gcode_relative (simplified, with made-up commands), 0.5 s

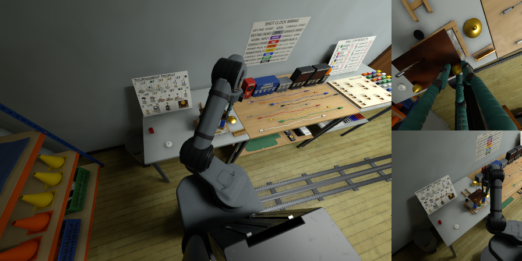R 503 -211 955, 0 0 -100, 22 -98 1, 32. Base. Head -17 56. Camera 8 148 1612, 53 -16 -83, -29 -96 0

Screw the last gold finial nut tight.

G91 G1 X-0.7 Y0.5 Z0.0 A-0.1 B0.1 C59.1 S32.3
